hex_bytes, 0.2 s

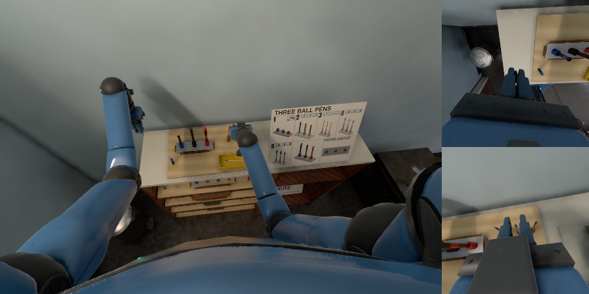R 80 737 569, -9 62 78, 99 -1 12, 20. L -354 660 495, 1 100 0, 99 -1 -11, 9. Base. Camera 859, 0 85 52, 100 0 0

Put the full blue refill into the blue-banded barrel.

803800807800800800FFC800800800800800800FFF800800800
